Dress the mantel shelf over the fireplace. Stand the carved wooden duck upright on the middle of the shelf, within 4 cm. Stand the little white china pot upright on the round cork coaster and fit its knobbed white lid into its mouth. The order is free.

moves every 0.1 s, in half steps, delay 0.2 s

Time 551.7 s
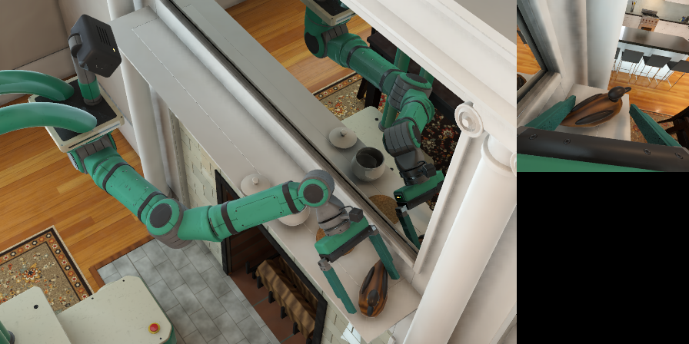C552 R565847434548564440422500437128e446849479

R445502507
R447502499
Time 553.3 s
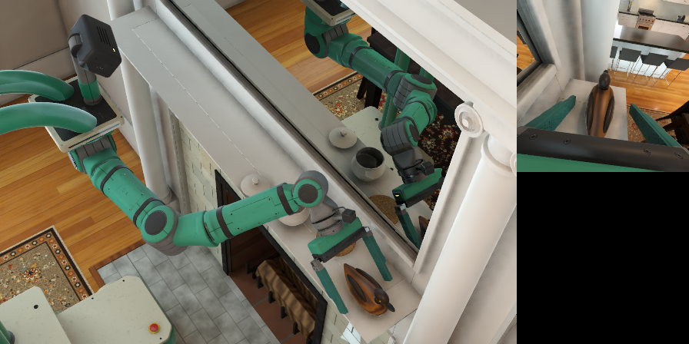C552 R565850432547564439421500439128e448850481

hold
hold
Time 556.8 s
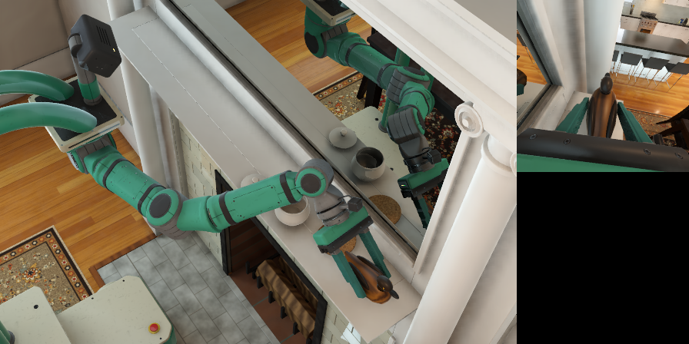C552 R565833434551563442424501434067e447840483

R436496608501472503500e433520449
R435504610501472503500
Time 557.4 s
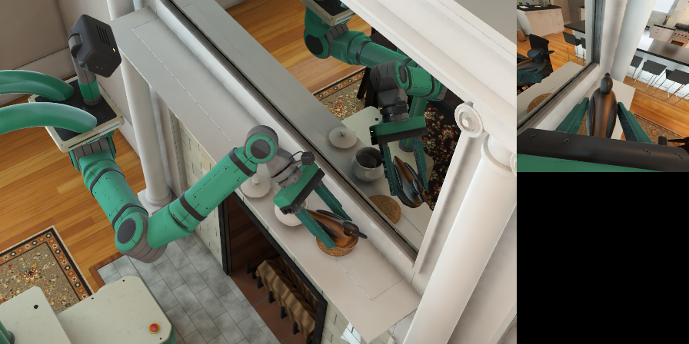C552 R545829468567562460449500414067e428848468

R434504612502470504500
R432504611502472501500e448486481
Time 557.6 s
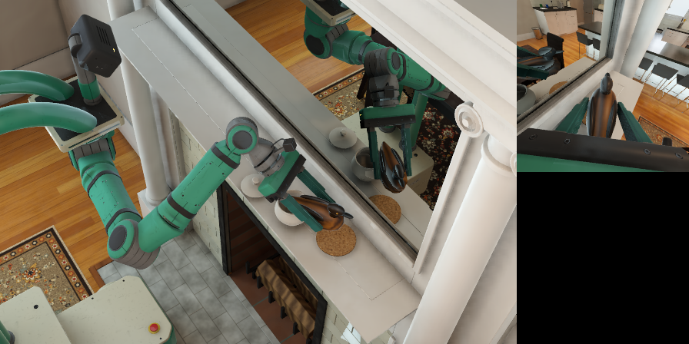C552 R535829483572563470461500408067e425850466

R434504612502472501500e449480484
R431504613501470503500
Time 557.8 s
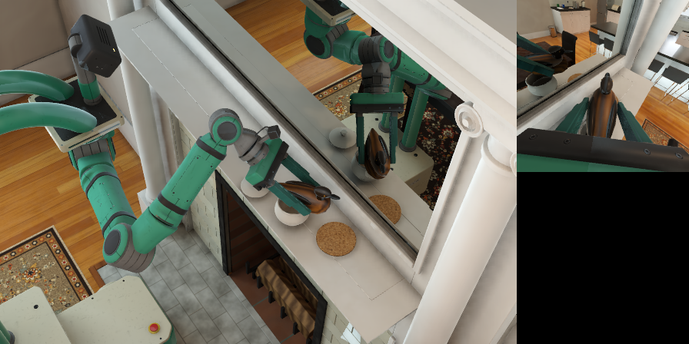C552 R530829492574563476469500405067e421850465

R433506614501470503500
R431504613502470501500e476488493
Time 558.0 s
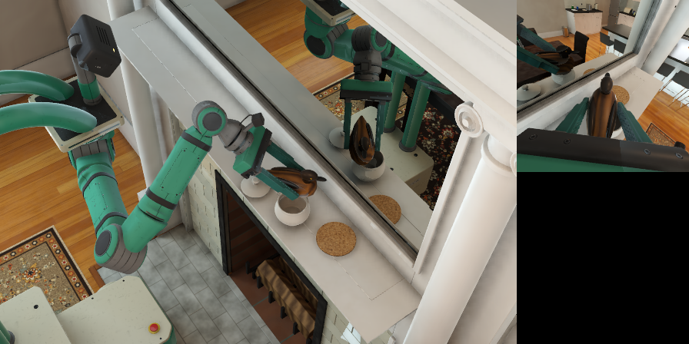C552 R520829507577563486482500402067e418849464

R432502611502470501500e460470493
R429502612501470503500e470472496
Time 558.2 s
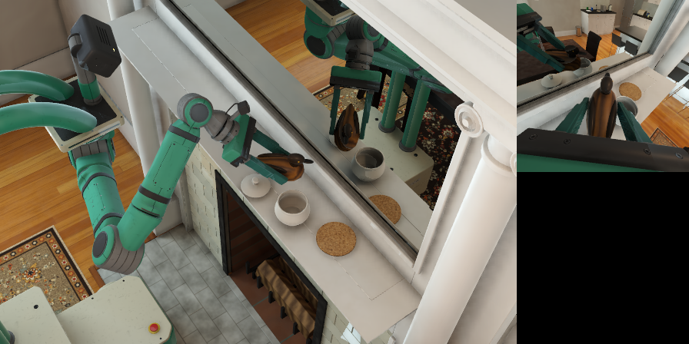C552 R514829517577563492490500400067e417848464

R431506613501470503500
R432508615502470501500
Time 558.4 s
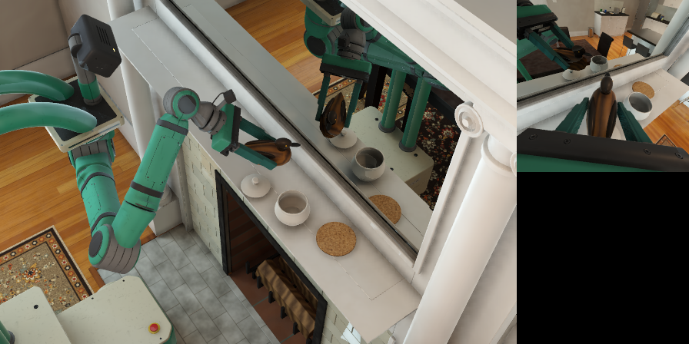C552 R505829531578563503504500400067e414845464

R433516609502472501500
R447548585501480503500
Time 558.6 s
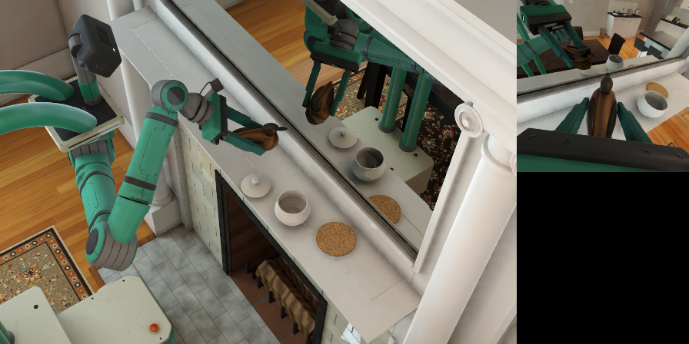C552 R499829541577563509512500401067e416844464

R465580559501488503500
R483584532
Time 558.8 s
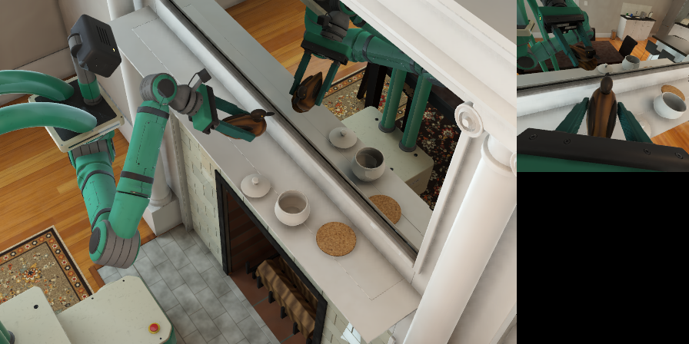C552 R490834553575563517523500403067e418845465

R496572511
R502550501
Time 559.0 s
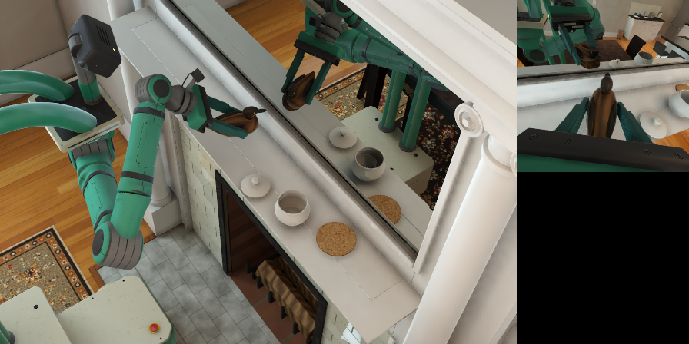C552 R488841557575563519525500403067e418850464

R503532502
R503516502
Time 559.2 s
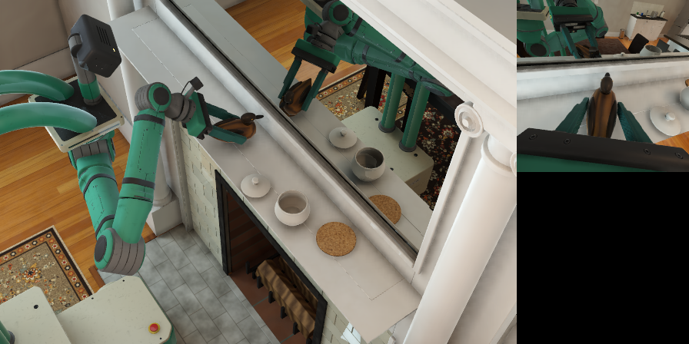C552 R488848557575564519525500403067e418854463

hold
R502506501
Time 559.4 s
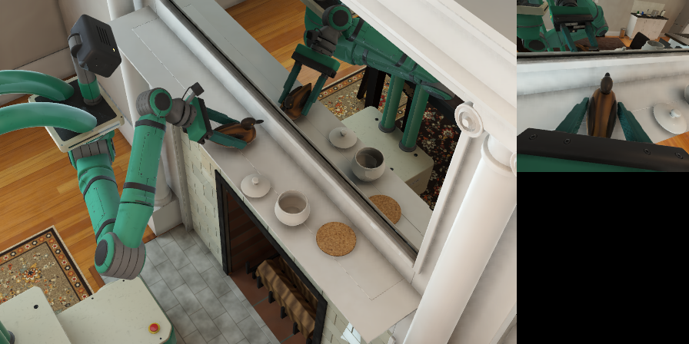C552 R488850557575563520525500403067e418855463

R502506501500500500500
hold
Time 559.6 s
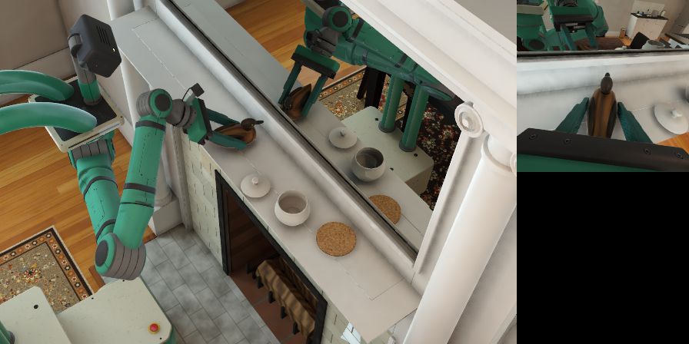C552 R488850557575563520525500403067e418855463

R502502501
hold
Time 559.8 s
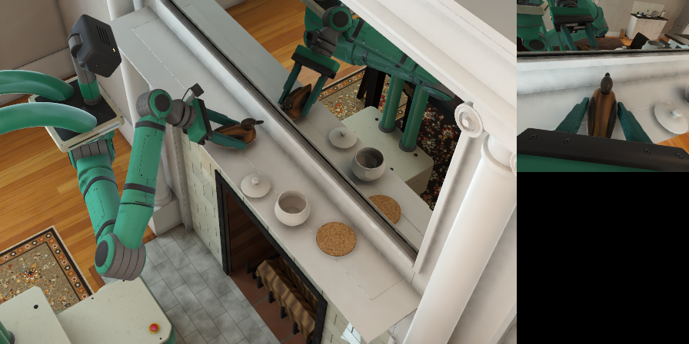C552 R488850557575563520525500403067e418856463

hold
hold
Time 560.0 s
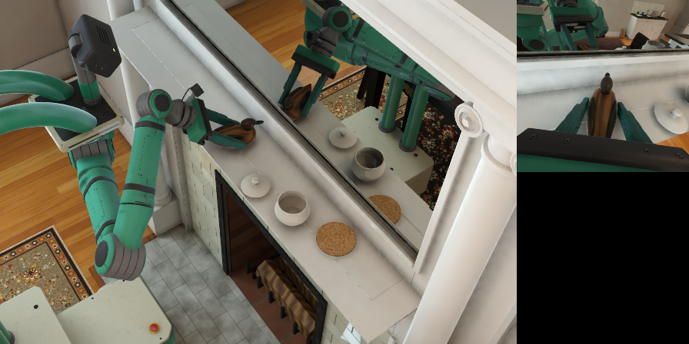C552 R488850557575563520525500403067e418855463

R503504502500500500529
hold
hold
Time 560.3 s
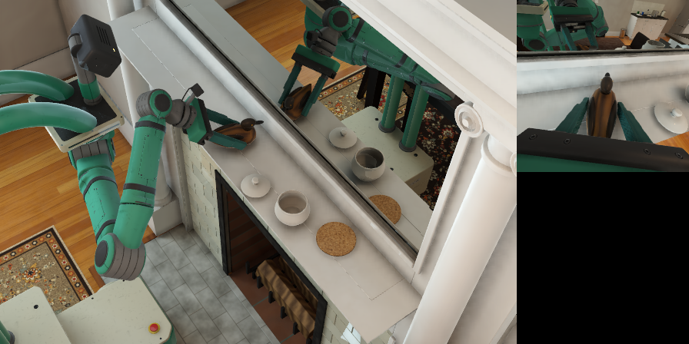C552 R488850557575563520525500403087e418855463

hold
hold
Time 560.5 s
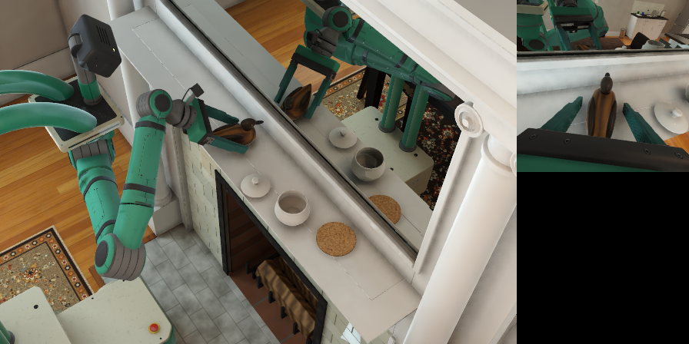C552 R488850557575563520525500403096e418855463

hold
R491482499500500500518
R480458495
R472436488
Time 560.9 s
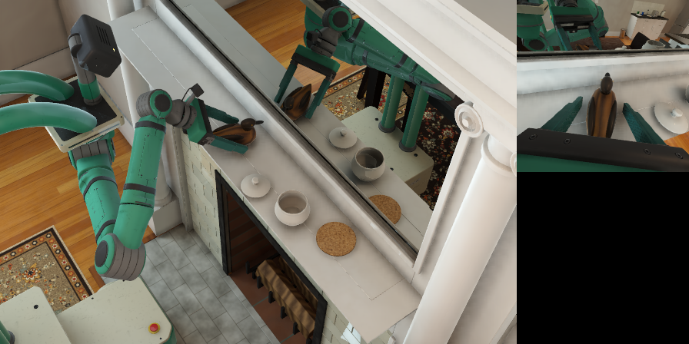C552 R487849557575563520525500403107e418854463

R473426479
R489432456500504500500
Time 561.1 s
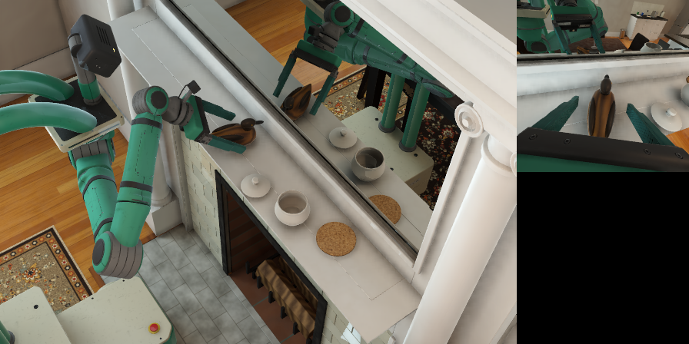C552 R485844556575563520525500403114e415850463

R513450435500510500500
R537476422500516500500
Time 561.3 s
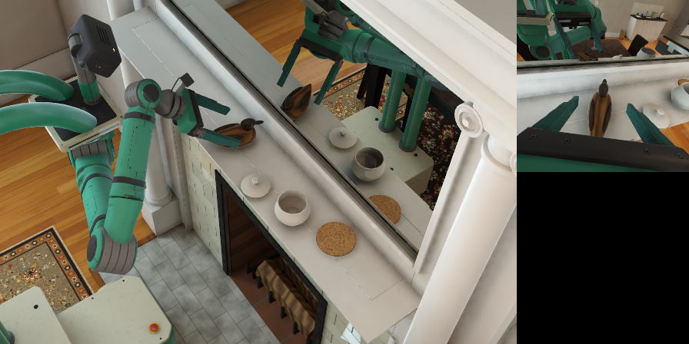C552 R482833551575563519524500403114e412847462

R553500418500518500500
R561510416498518499500
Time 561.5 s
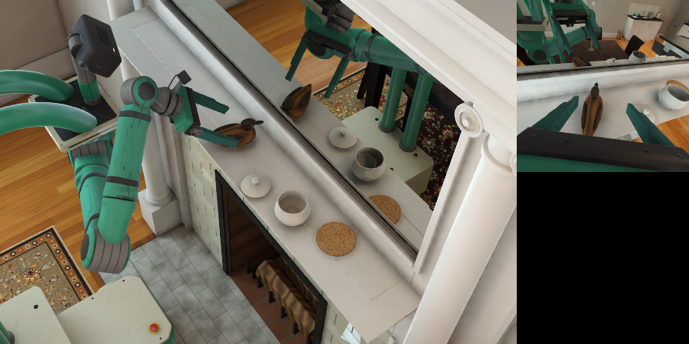C552 R484830545576563516520501402114e409847461

R560512415498520499500
R560514415499520497500
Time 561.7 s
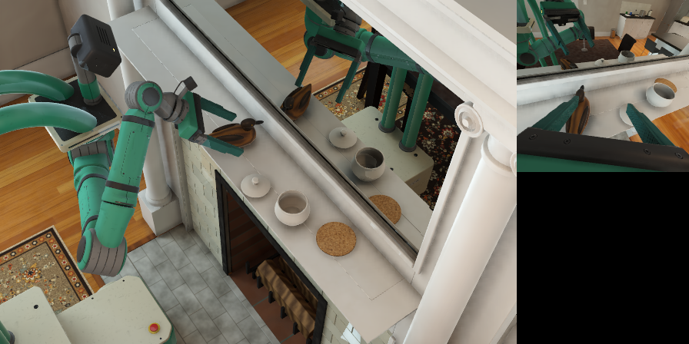C552 R490830535576563511514501401114e408850460

R560514417499520497500
R560512417498520499500
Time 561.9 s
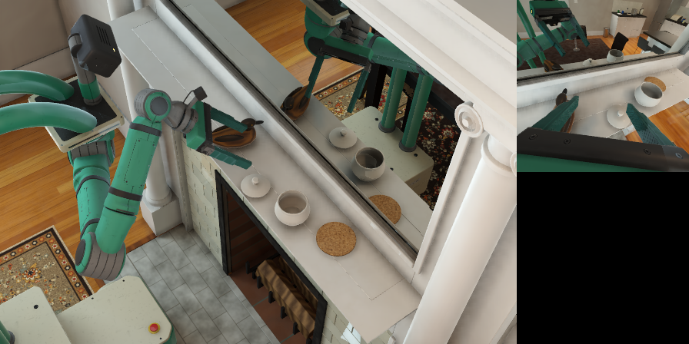C552 R496831526577563506507501400114e406853460

R559512416498520499500
R559514416499520497500
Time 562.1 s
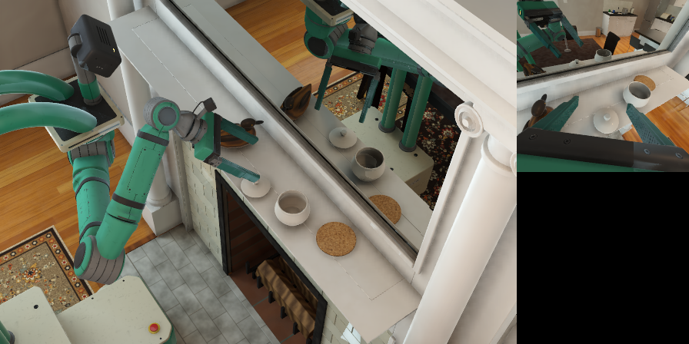C552 R502833516578563500500500400114e406854459

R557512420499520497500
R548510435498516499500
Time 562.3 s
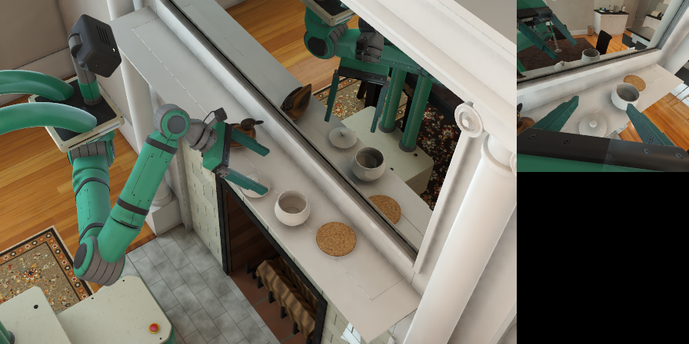C552 R508834507577563494493500400114e406856459

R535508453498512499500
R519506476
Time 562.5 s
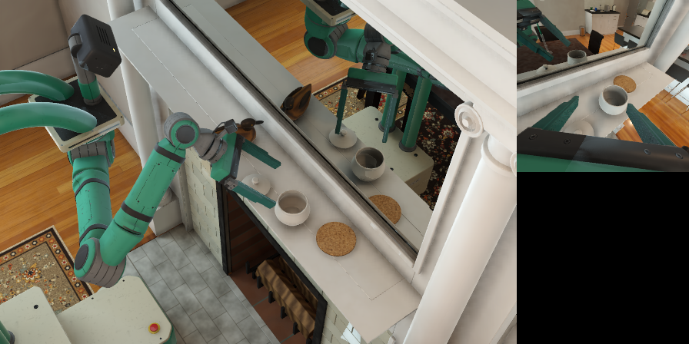C552 R515835497577563488485500401114e407856459

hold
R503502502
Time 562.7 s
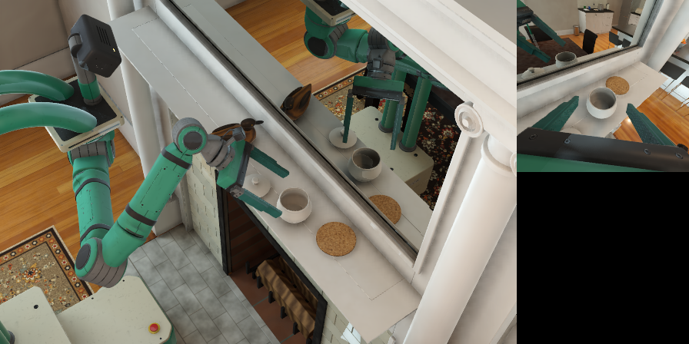C552 R517835493577563486482500402114e407856459

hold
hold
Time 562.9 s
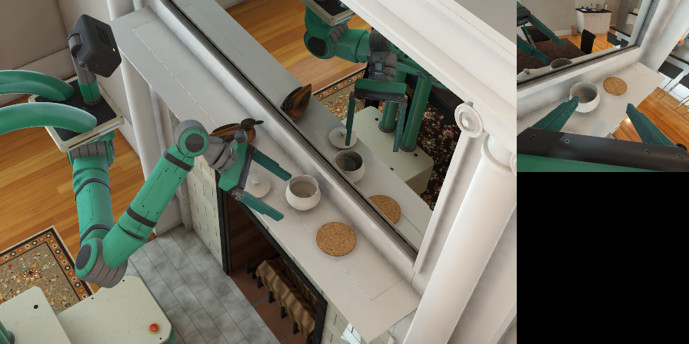C552 R517835493577562486482500402114e407856459

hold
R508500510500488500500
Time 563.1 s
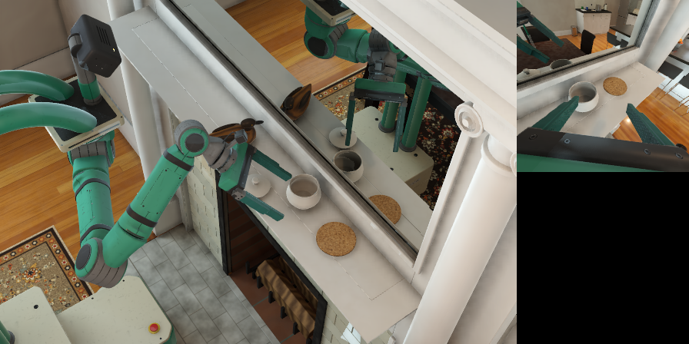C552 R517835493577562486482500402114e407856459

R517498519500472500500
R523500528500458500500
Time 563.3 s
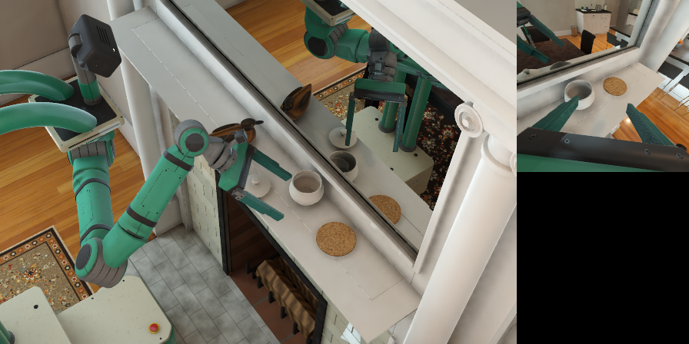C552 R517835494577562487483500401114e407857459

R526504534500450500500
R531512537500448500500
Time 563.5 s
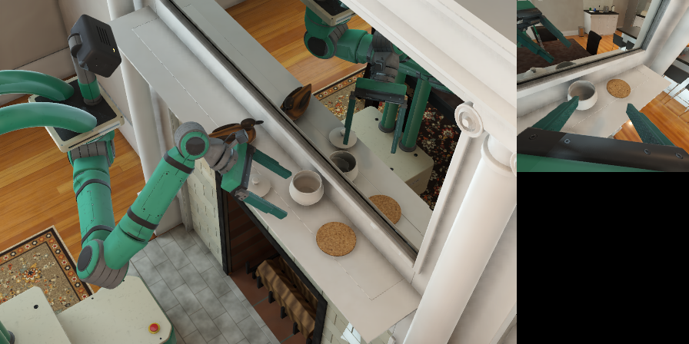C552 R520835497578562501501500400114e409861459

R535524535500452500500
R544554531500470500500
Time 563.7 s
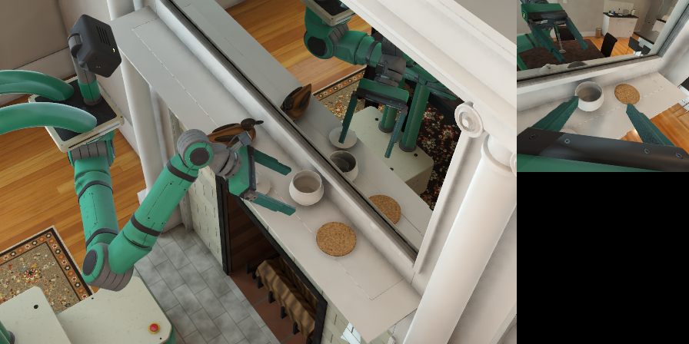C552 R523835501576562516521500402114e413865460

R550576525e524554507
R544566519e515542506
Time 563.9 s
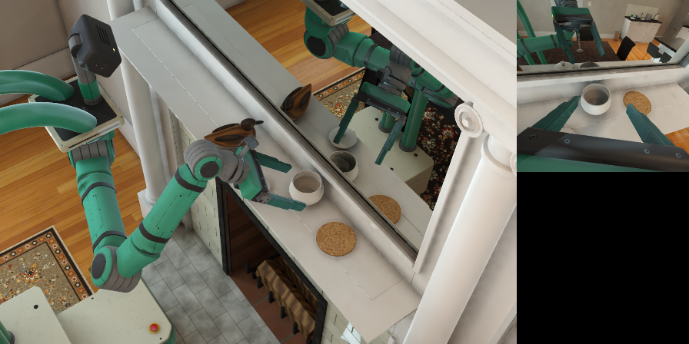C552 R526838503574562525532500405114e417870461

R531542514500500500500e503520502
R515520506
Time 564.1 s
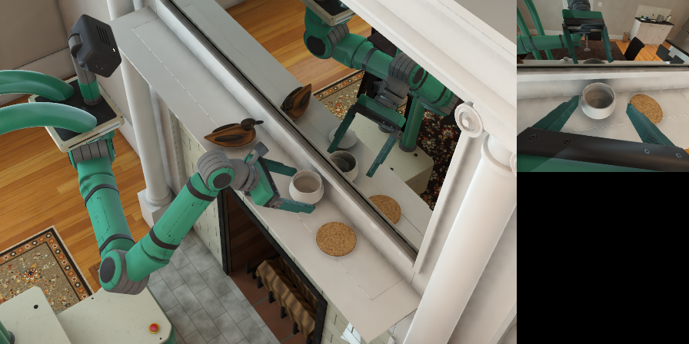C552 R532848506574562527534500406114e420876462

R505508503
hold
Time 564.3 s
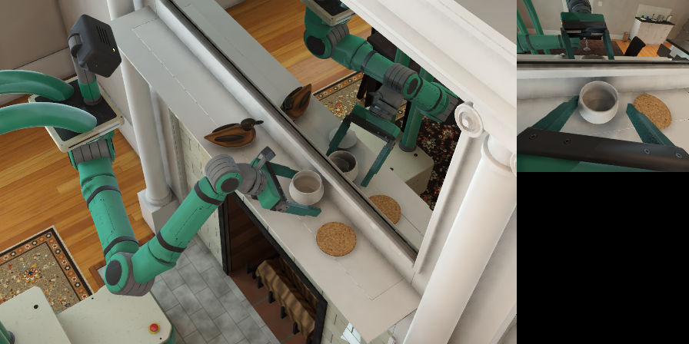C552 R534850507573562527534500406114e421877463

hold
R510502515
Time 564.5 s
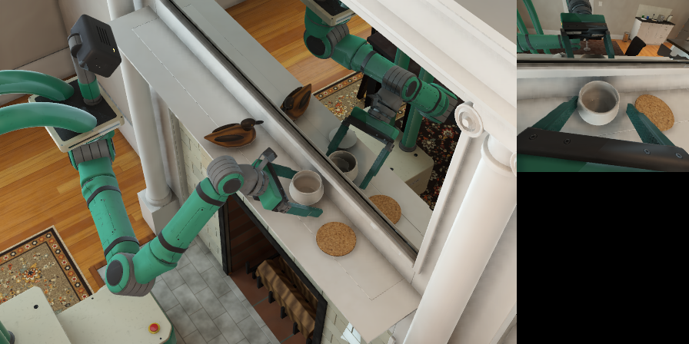C552 R534850507573562527534500406114e421877463

R518502529
R515504523
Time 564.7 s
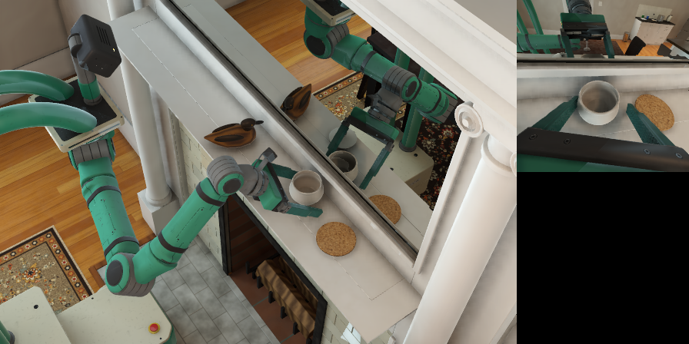C552 R535850508574562527534500406114e422877463

R505504508
hold
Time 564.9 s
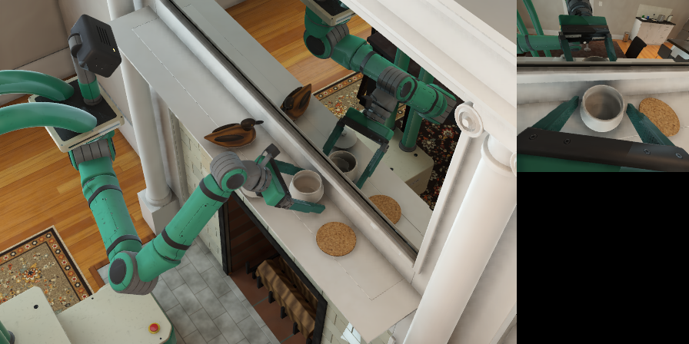C552 R536850510573562527534500406114e424876464

hold
R502502501500500500460
R502502501500500500460
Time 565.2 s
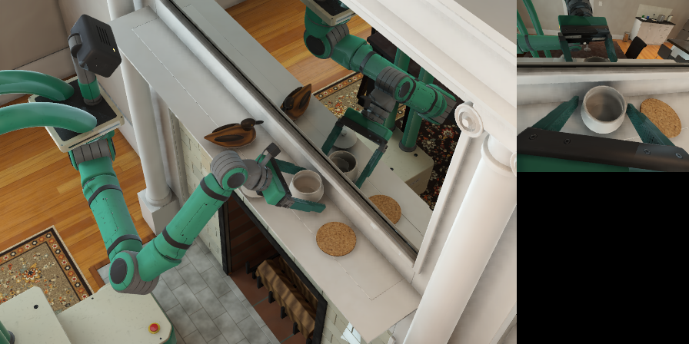C552 R536850510574562527534500406114e423876463

R503504502500500500460
R503504502500500500460
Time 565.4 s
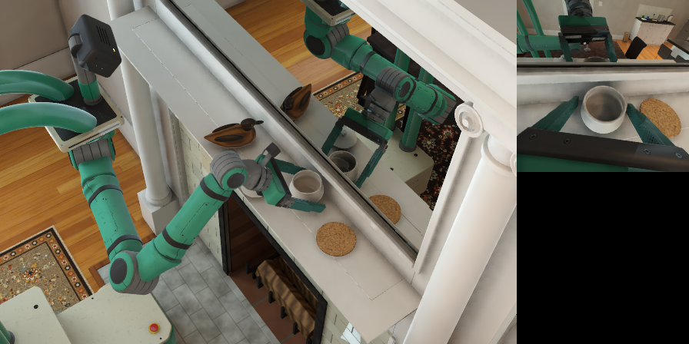C552 R536850510574562527534500406087e423876463

R503504502500500500490
R503504502500500500490
R503504502500500500490
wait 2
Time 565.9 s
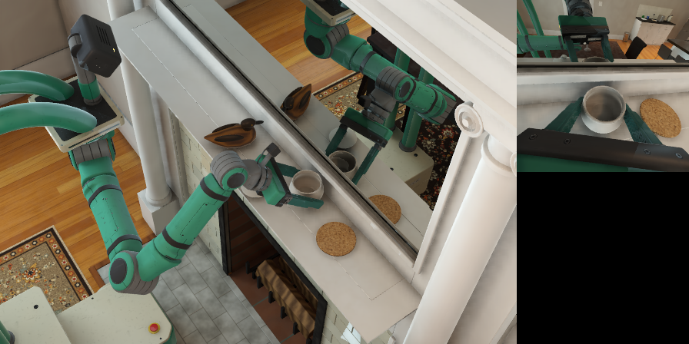C552 R536850510574562527534500406087e423876463

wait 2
R490484494
R479462485
R473454482
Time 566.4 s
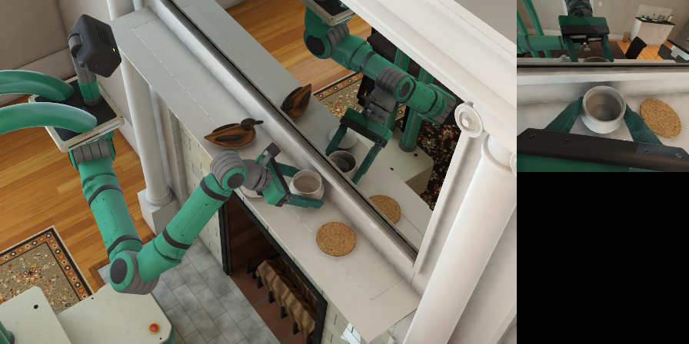C552 R535849510574562527534500406087e423875463

R479460485
R489476491
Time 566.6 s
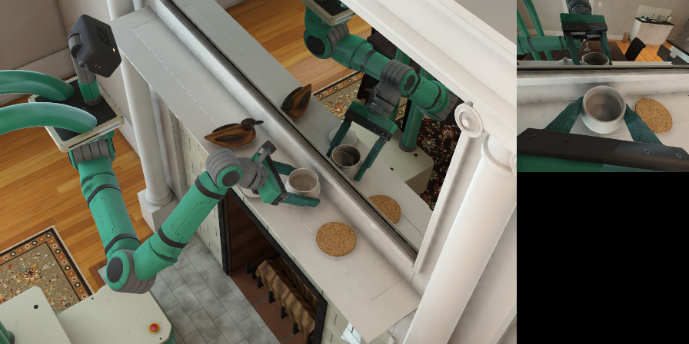C552 R531842507574562527534500406087e421872463

R498494499
hold
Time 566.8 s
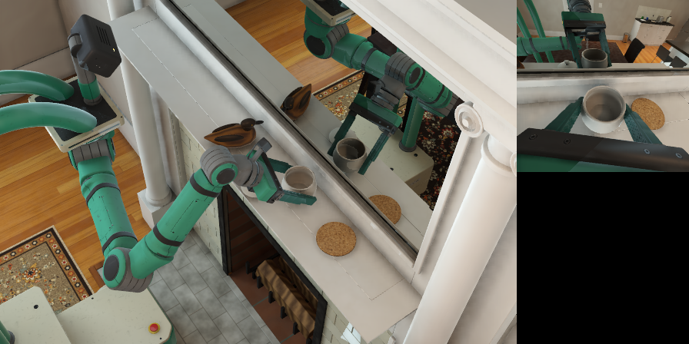C552 R530840506573562527534500406087e420870462

hold
R520502477500502500500
R542502453500504500500
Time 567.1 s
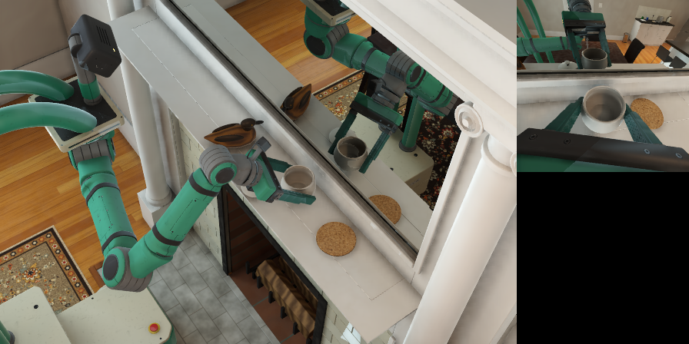C552 R530840506574562527534500406087e420870462

R558502434500506500500
R566502423500508500500
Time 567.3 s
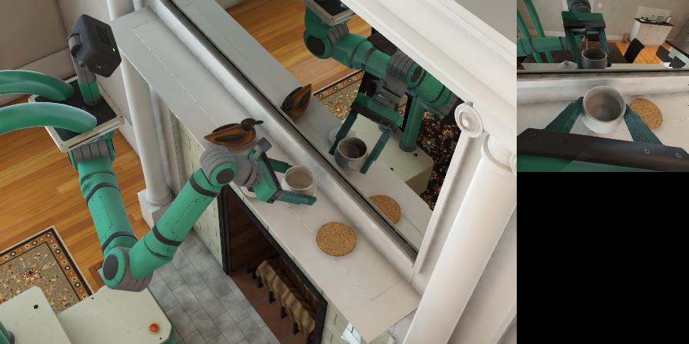C552 R535840501574562526533500406087e422869463

R570504416500510500500
R569508418498510499500
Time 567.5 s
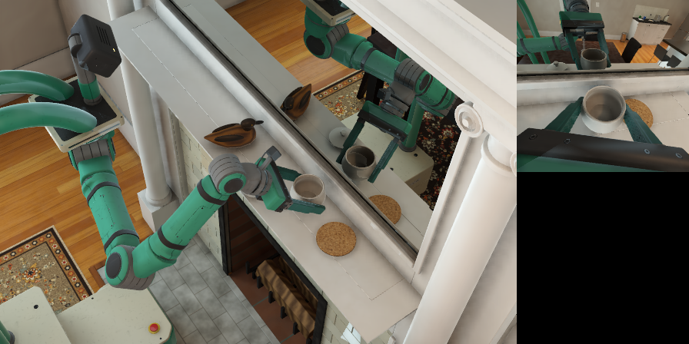C552 R540840495574563525532500405087e424867464

R558522434
R541538454498504499500
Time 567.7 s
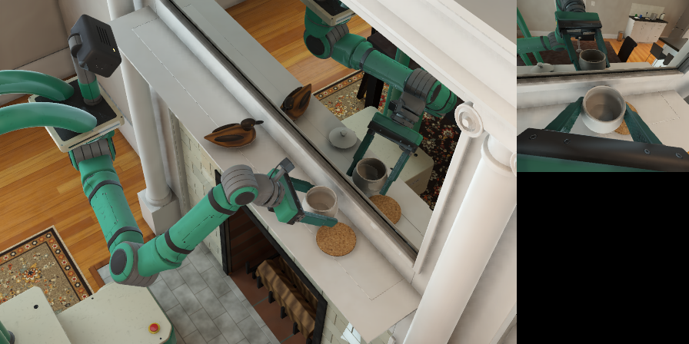C552 R547841485574563523528501404087e428865465

R522540478
R508532495
